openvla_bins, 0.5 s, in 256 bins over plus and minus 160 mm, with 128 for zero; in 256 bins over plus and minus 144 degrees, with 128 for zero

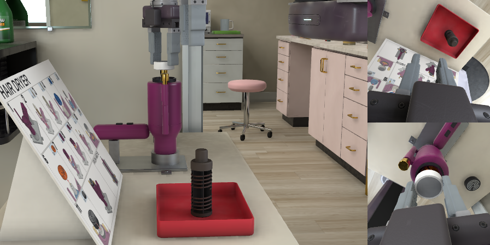R -45 -146 1262, 0 98 19, -75 -13 65, 45. L 16 -155 1011, 0 98 20, 36 19 -91, 30. Base. Camera 361, 0 -98 -20

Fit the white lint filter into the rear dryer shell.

128 129 129 128 128 128 101 128 128 129 128 128 128 82 128 128 128
